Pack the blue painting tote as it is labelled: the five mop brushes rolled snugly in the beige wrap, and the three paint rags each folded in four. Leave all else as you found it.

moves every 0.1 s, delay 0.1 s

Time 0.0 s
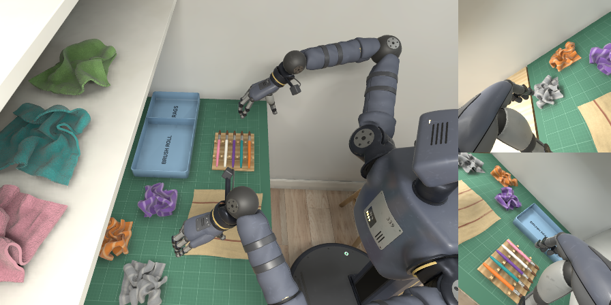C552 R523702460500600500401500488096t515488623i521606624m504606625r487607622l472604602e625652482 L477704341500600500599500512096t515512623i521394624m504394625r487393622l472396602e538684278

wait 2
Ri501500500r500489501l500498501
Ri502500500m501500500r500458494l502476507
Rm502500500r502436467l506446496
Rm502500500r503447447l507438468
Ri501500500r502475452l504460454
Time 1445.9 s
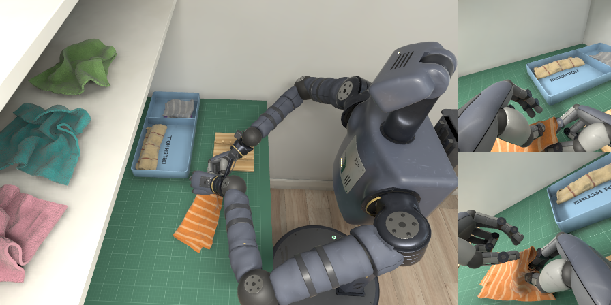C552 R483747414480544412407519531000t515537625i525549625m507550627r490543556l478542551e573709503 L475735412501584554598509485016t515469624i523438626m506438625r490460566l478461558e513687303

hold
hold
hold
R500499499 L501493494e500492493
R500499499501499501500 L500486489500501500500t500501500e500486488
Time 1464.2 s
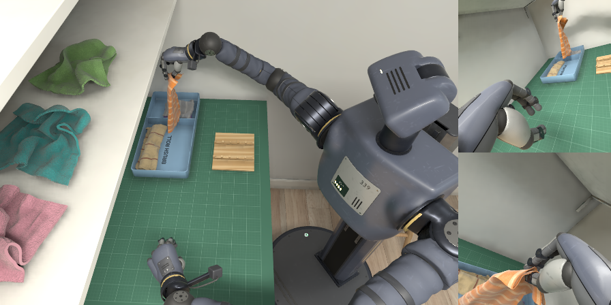C552 R441684492468594509410467527000t515537625i525549625m507550627r490543556l478542551e542694494 L459717337501589546555538426023t515472624i523434626m506434625r490460566l479461559e546678278

R487499519502501504500e498499500
R487499520501501504500e498498500
R487500520501501504500e497499499
R487500519502501504500
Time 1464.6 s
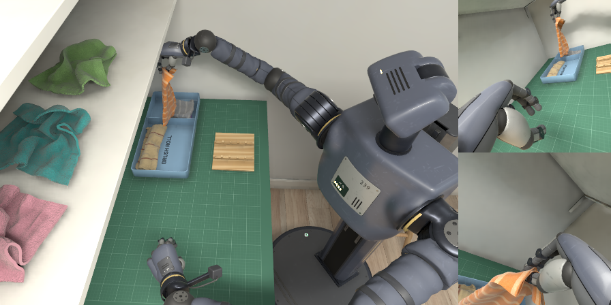C552 R435684500463592512412461528000t515537625i525549625m507550627r490543556l478542551e541693494 L459717337501589546555538426023t515472624i523434626m506434625r490460566l479461559e546678278

R486500519502502505500
R485500519501502505500
R484500518501502504500
R483499516501501504500e491496499
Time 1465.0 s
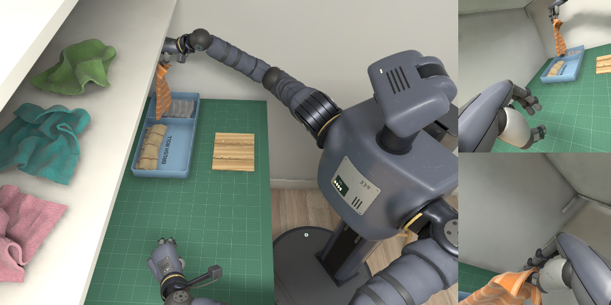C552 R428684509458589515416455529000t515537625i525549625m507550627r490543556l478542551e539692494 L459717337501589546555538426023t515472624i523434626m506434625r490460566l479461559e546678278

R483500514501501504500
R484500512501501503500
R484500511502502502500
R484500510502502502500
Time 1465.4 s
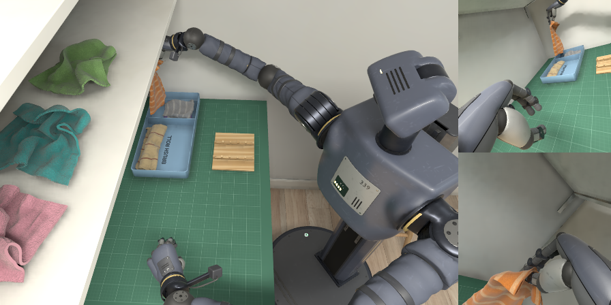C552 R421684516454587517418451530000t515537625i525549625m507550627r490543556l478542551e535689494 L459717337501589546555538426023t515472624i523434626m506434625r490460566l479461559e546678278

R483500508501501502500
R482500507501501502500
R482501508501501502500
R482501507501501502500
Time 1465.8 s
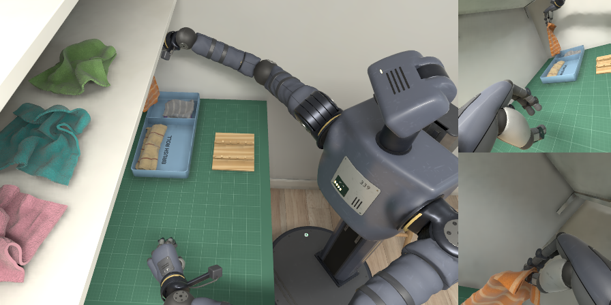C552 R413685520452586519420448531000t515537625i525549625m507550627r490543556l478542551e530683494 L459717337501589546555538426023t515472624i523434626m506434625r490460566l479461559e546678278

R482501507501501502500
R481501507501502502500
R482500507501502502500e486476498
R482500506501501502500e487476496
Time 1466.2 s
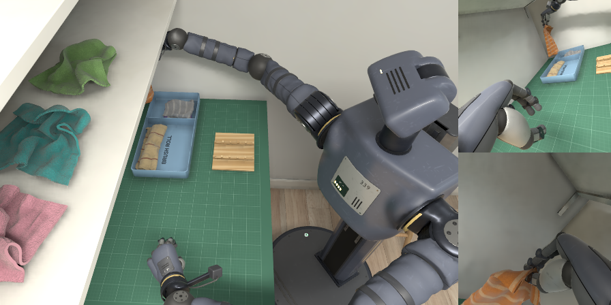C552 R405685523450584521422446531000t515537625i525549625m507550627r490543556l478542551e525676493 L459717337501589546555538426023t515472624i523434626m506434625r490460566l479461559e546678278

R482501506501501502500e485476495
R483500507501501502500
R489501504501501501500
hold
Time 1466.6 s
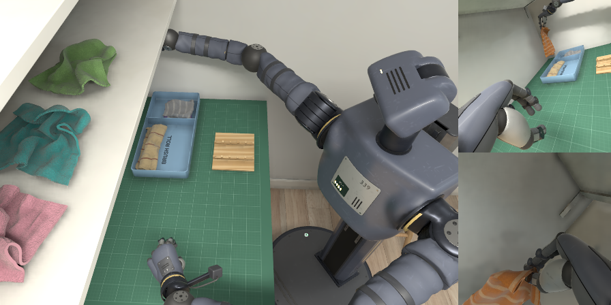C552 R397686526449583523424444532000t515537625i525549625m507550627r490543556l478542551e518666491 L459717337501589546555538426023t515472624i523434626m506434625r490460566l479461559e546678278

hold
hold
hold
hold
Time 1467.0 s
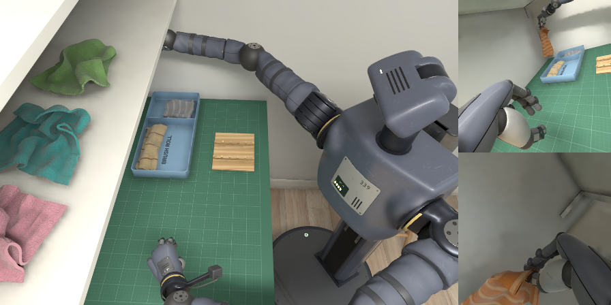C552 R396686527448582524424443532000t515537625i525549625m507550627r490543556l478542551e517665490 L459717337501589546555538426023t515472624i523434626m506434625r490460566l479461559e546678278

R500499499
R501499499
hold
hold
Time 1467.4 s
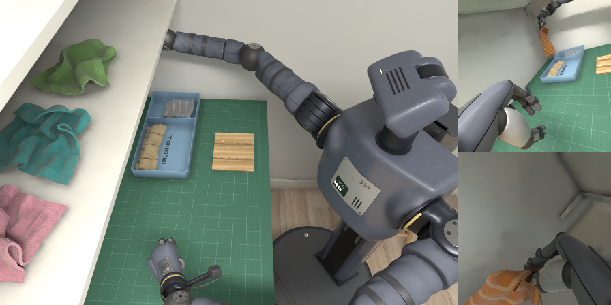C552 R396685527448582524424443532000t515537625i525549625m507550627r490543556l478542551e517665490 L459717337501589546555538426023t515472624i523434626m506434625r490460566l479461559e546678278

hold
hold
hold
hold
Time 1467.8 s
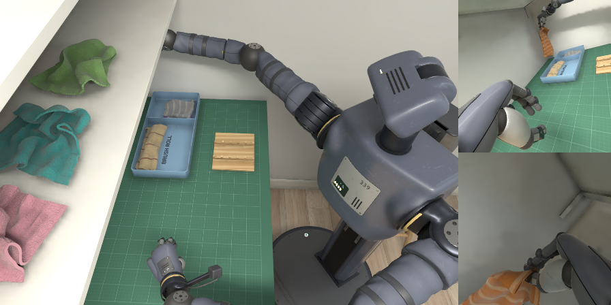C552 R396686527448582524424443532000t515537625i525549625m507550627r490543556l478542551e518665490 L459717337501589546555538426023t515472624i523434626m506434625r490460566l479461559e546678278

hold
hold
hold
hold
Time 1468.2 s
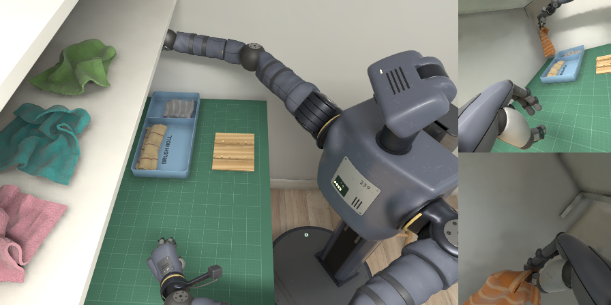C552 R396685527448582524424443532000t515537625i525549625m507550627r490543556l478542551e518665490 L459717337501589546555538426023t515472624i523434626m506434625r490460566l479461559e546678278

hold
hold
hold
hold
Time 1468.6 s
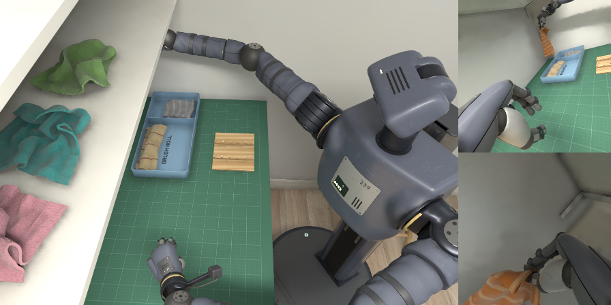C552 R396685527448582524424443532000t515537625i525549625m507550627r490543556l478542551e518665490 L459717337501589546555538426023t515472624i523434626m506434625r490460566l479461559e546678278

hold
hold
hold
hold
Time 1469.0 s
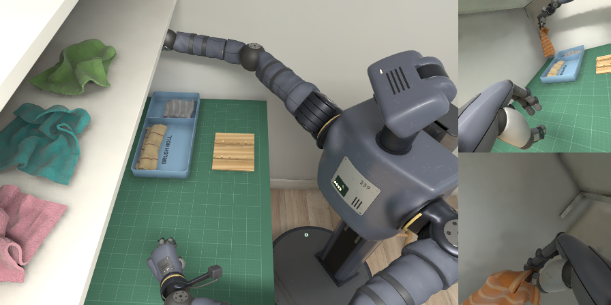C552 R396685527448582524424443532000t515537625i525549625m507550627r490543556l478542551e517665490 L459717337501589546555538426023t515472624i523434626m506434625r490460566l479461559e546678278

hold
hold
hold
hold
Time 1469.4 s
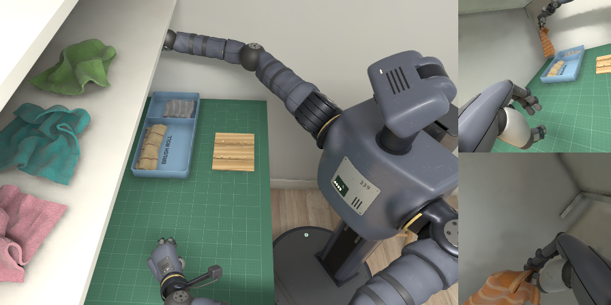C552 R396685527448582524424443532000t515537625i525549625m507550627r490543556l478542551e517665490 L459717337501589546555538426023t515472624i523434626m506434625r490460566l479461559e546678278

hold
R500501500
R501505499
R502510499
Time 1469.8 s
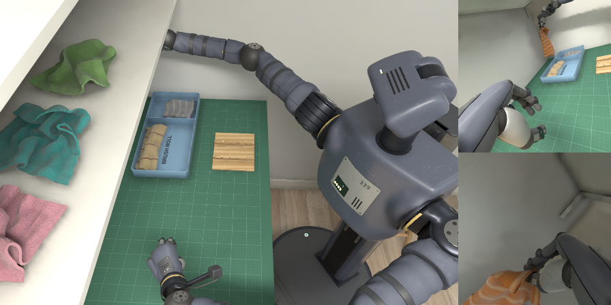C552 R396686527448582524424443532000t515537625i525549625m507550627r490543556l478542551e517665490 L459717337501589546555538426023t515472624i523434626m506434625r490460566l479461559e546678278

R502513500500500499500
R502513500
R501513499499500499500
R502513499
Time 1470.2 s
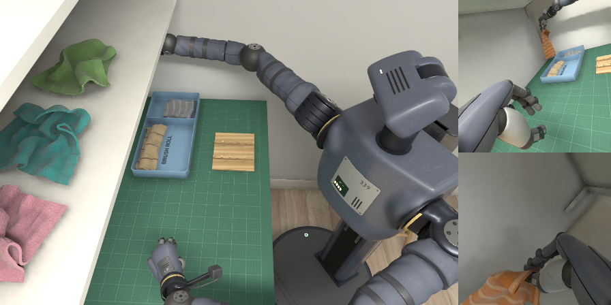C552 R397691526449583524424444532000t515537625i525549625m507550627r490543556l478542551e518666491 L459717337501589546555538426023t515472624i523434626m506434625r490460566l479461559e546678278

R503513499499500499500
R504512500499500498500
R506510500499499497500
R509509500499499496500
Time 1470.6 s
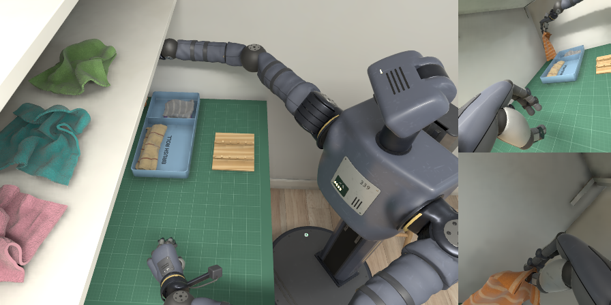C552 R398696526450584522423446533000t515537625i525549625m507550627r490543556l478542551e519666491 L459717337501589546555538426023t515472624i523434626m506434625r490460566l479461559e546678278

R511506500498499495500e509502505
R512503499498498495500
R513504499498498495500
R512503500498499495500
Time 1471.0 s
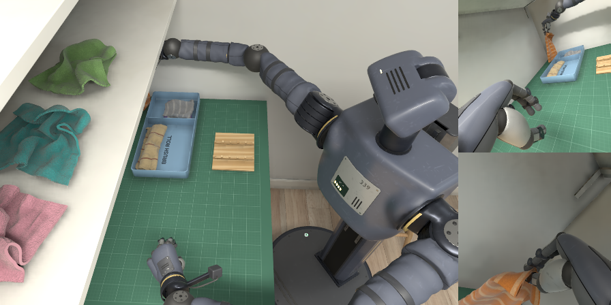C552 R402700526456588520419452533000t515537625i525549625m507550627r490543556l478542551e522668493 L459717337501589546555538426023t515472624i523434626m506434625r490460566l479461559e546678278

R512503500498499495500
R512503499498498495500
R512504499498498495500
R512504499498499495500
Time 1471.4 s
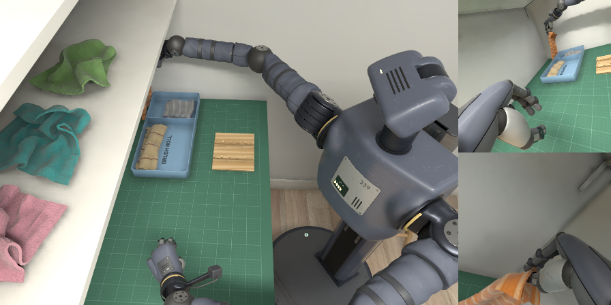C552 R408701526462591516415459532000t515537625i525549625m507550627r490543556l478542551e525670494 L459717337501589546555538426023t515472624i523434626m506434625r490460566l479461559e546678278

R512503500498499495500
R512504500498498495500
R512504499499498495500
R512504499499498495500
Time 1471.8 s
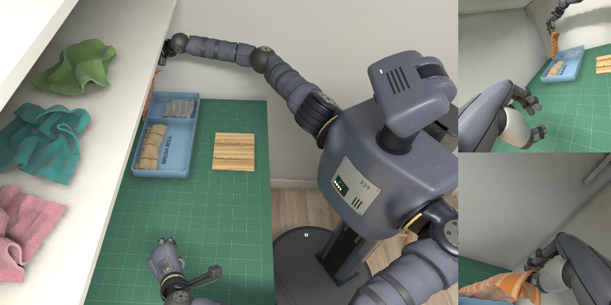C552 R413703525468594512411466531000t515537625i525549625m507550627r490543556l478542551e528671495 L459717337501589546555538426023t515472624i523434626m506434625r490460566l479461559e546678278

R512505500499499495500
R512505500498499495500
R511505500499499494500
R511505500499499495500
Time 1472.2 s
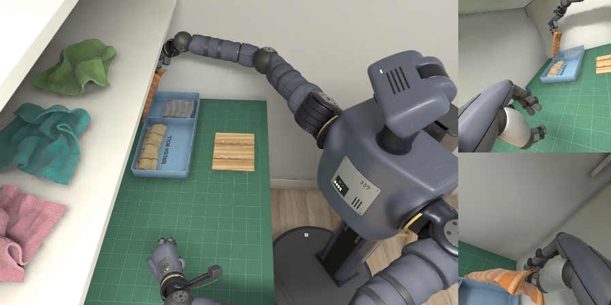C552 R418706525475596510408473530000t515537625i525549625m507550627r490543556l478542551e530673496 L459717337501589546555538426023t515472624i523434626m506434625r490460566l479461559e546678278

R511506499499498495500
R512506499499498495500
R511505500499499495500
R511506500498499495500
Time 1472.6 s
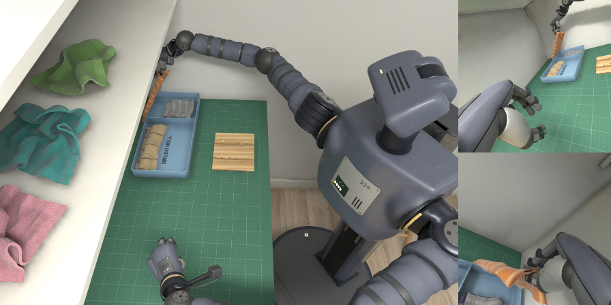C552 R424708525483598508406481528000t515537625i525549625m507550627r490543556l478542551e532673497 L459717337501589546555538426023t515472624i523434626m506434625r490460566l479461559e546678278

R511506499498499495500
R511506499499499495500
R511506500499498495500
R511505500499498495500
